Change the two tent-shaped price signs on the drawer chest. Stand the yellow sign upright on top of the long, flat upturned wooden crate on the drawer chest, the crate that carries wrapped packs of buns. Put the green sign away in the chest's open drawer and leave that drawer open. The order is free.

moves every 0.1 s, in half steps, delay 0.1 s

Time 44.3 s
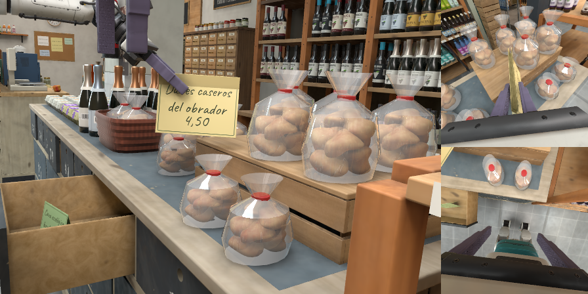C511 R465496385501600500552500414128e480443313 L484514495576565497496499400024e369468458

L598500538501500499500
L597502539501502499500
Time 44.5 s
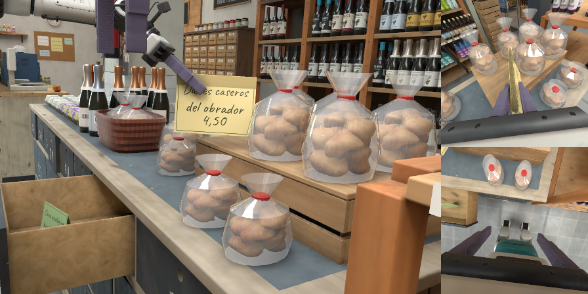C511 R465495385501600500552500414128e480443313 L495513499576565496495499400024e381468460

L597502539
L591502539501500499500
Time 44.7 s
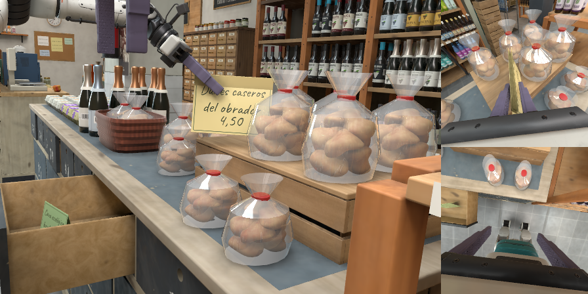C511 R465496385501600500552500414128e480443313 L506514503576565495494499400024e394471461

L585504537501502499500
L564516525
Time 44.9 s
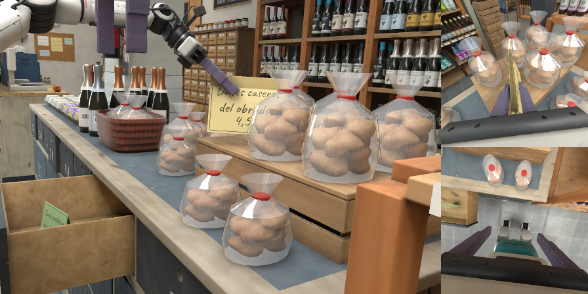C511 R465495385501600500552500414128e480443313 L515514506576565494493499400024e408476461

L536530514
L512522508
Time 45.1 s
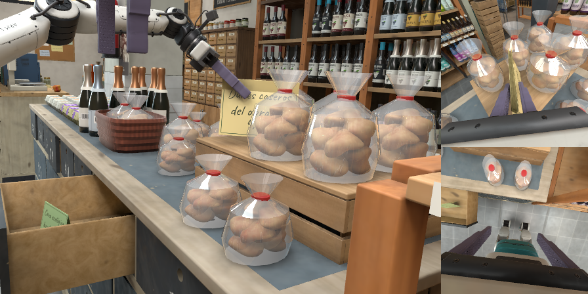C511 R465496385500600500552500414128e480443313 L519517508576565494493499400024e414479460

hold
hold
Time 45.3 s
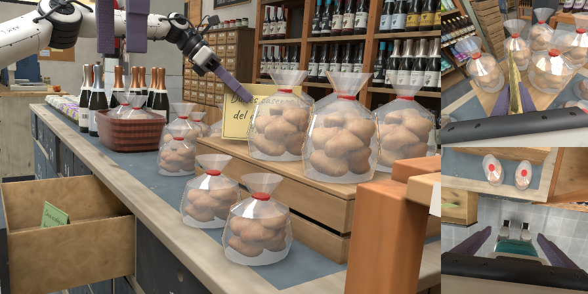C511 R465495385500600500552500414128e480443313 L520518508576564494493500400024e414480460

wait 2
L500500500
L500500500
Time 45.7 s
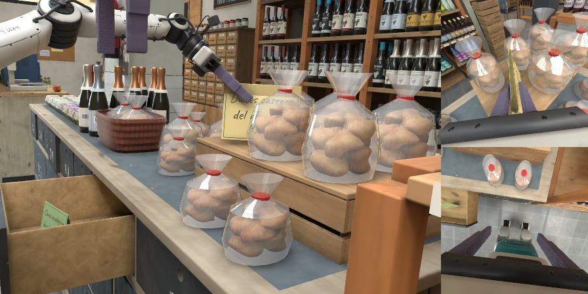C511 R465495385500600500552500414128e480443313 L520518508576564494493500400024e414480460

L499500501
hold
hold
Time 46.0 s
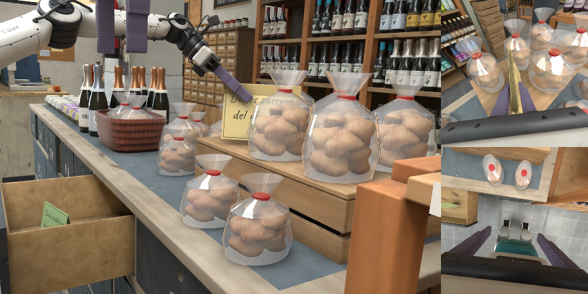C511 R465495385500600500552500414128e480443313 L519518508576564494493500400024e414480461

hold
L500506500
L500512500
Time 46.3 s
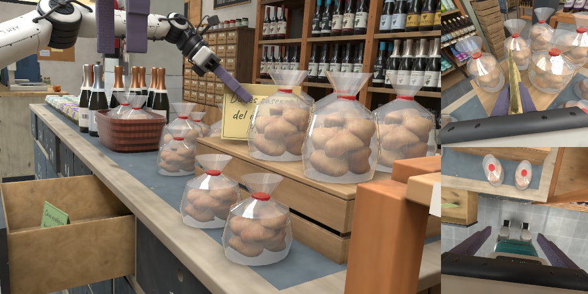C511 R465495385500600500552500414128e480443313 L519519508576564494493500400024e413480461

L499516501500498500500
L499516501500498500516
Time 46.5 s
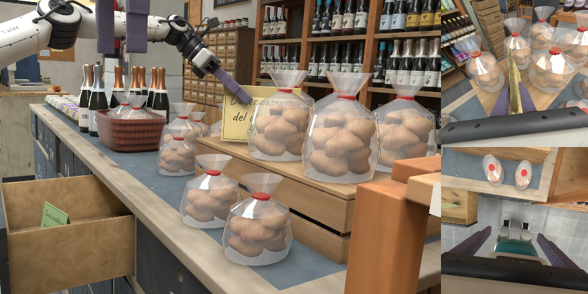C511 R465496385500600500552500414128e480443313 L519521508576565495494500400024e413480461

hold
hold
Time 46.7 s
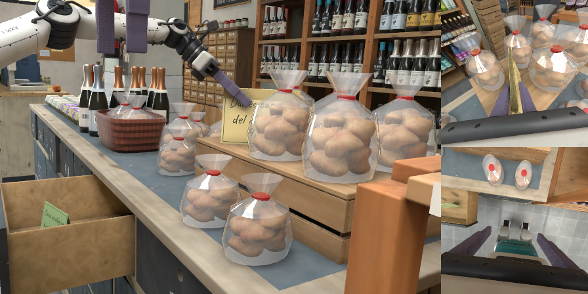C511 R465495385500600500552500414128e480443313 L519521509576564495494500400024e412480461

hold
hold
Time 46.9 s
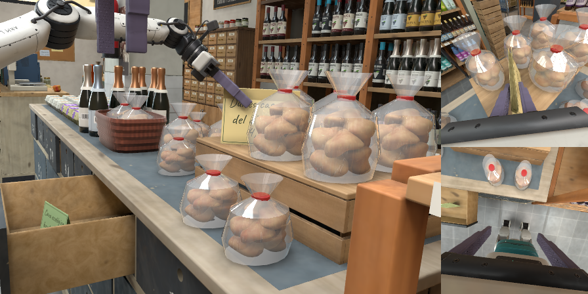C511 R465495385500600500552500414128e480443313 L519522509576564495494500400040e412480461

hold
hold
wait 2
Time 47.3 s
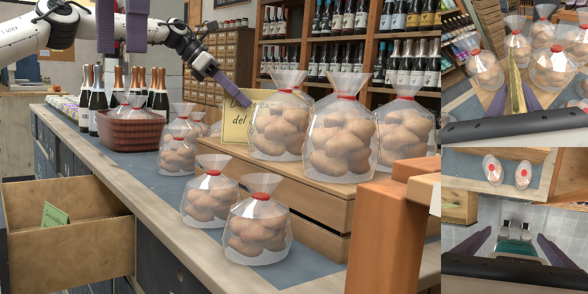C511 R465495385500600500552500414128e480443313 L519522509576564495494500400040e412480461

hold
L501500499
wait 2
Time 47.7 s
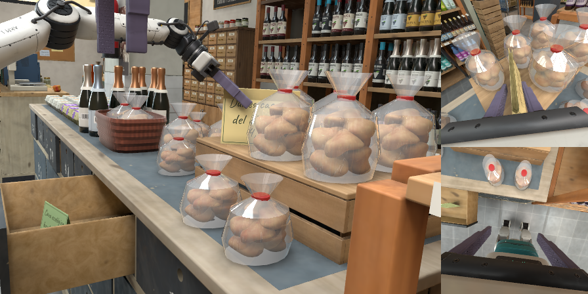C511 R465495385500600500552500414128e480443313 L519522508576564495494500400040e412480461

hold
L483484501
L462468503
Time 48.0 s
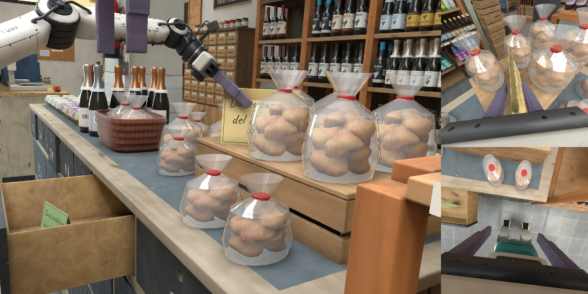C511 R465496385500600500552500414128e480443313 L519521508576565495494500400040e411479461

L442450504
L431442502500500500506
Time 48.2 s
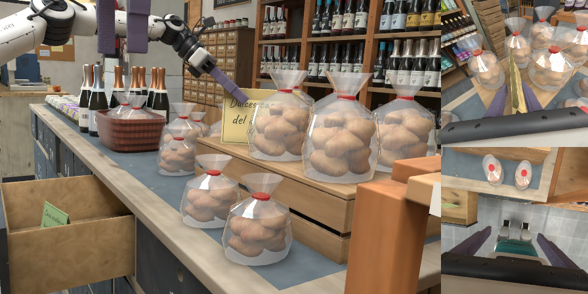C511 R465496385500600500552500414128e480443313 L514517509576564495494500400040e405476462

L425438502
L424438504500500500540
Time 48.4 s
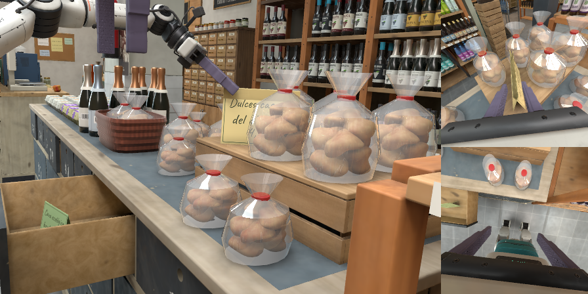C511 R465496385500600500552500414128e480443313 L506510509577564496494500400040e397472461

L427438504500500500540
L432442503499502501540
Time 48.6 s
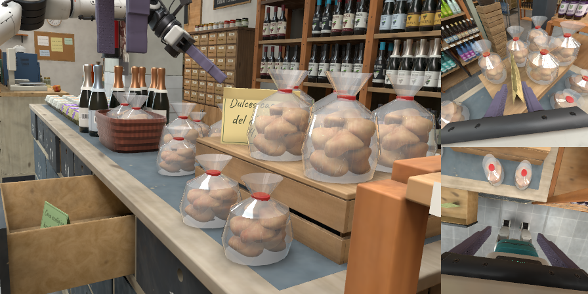C511 R465496385500600500552500414128e480443313 L498503510577564496494500400046e391470461

L446456503500502503540
L463470502500500503540
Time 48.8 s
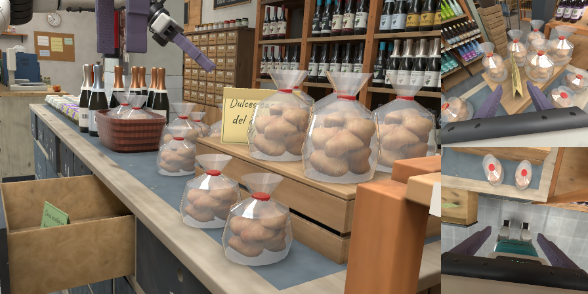C511 R465495385500600500552500414128e480443313 L491497510577564495494500400080e387468460

L482484500499500501540
L494496500500500500540
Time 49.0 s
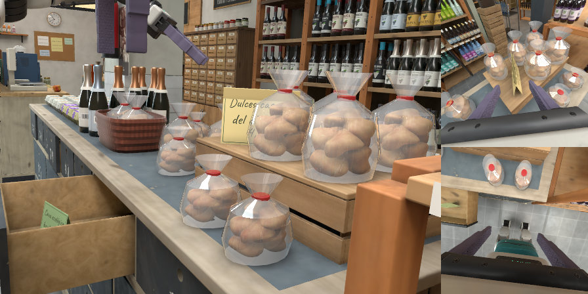C511 R465495385500600500552500414128e480443313 L487494510576564496494500400086e386467459

L501502501500500500531
hold
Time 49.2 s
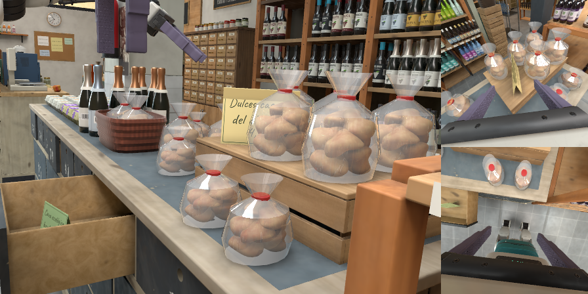C511 R465495385500600500552500414128e480443313 L487494510576564496494500400120e386468460

L501500499
hold
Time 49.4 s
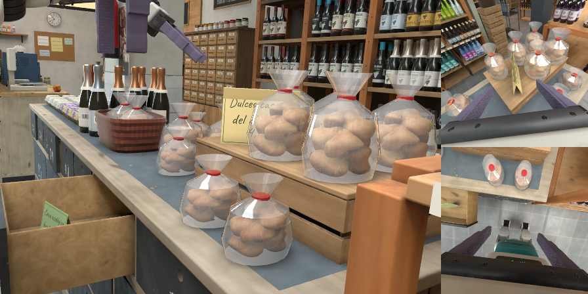C511 R465495385500600500552500414128e480443313 L487494511576564495494500400120e386468460

hold
hold
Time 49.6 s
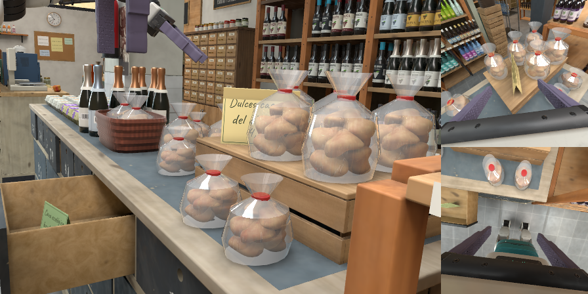C511 R465495385500600500552500414128e480443313 L487494510576564495494500400128e386467460

hold
hold
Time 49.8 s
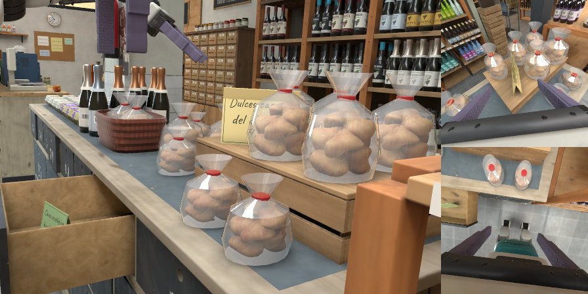C511 R465495385500600500552500414128e480443313 L487494510576564495494500400128e386467460

hold
hold
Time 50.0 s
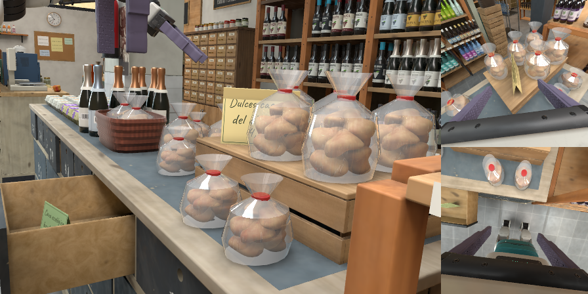C511 R465495385500600500552500414128e480443313 L487494510576564495494500400128e386467460

hold
hold
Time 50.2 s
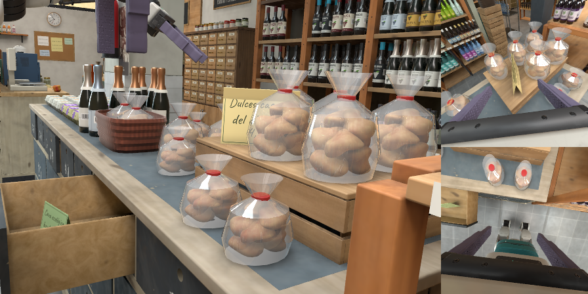C511 R465495385500600500552500414128e480443313 L487494510576564495494500400128e386467460

hold
hold
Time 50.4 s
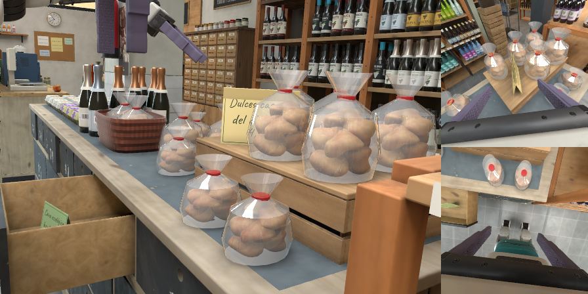C511 R465495385500600500552500414128e480443313 L487494510576564495494500400128e386467460

done
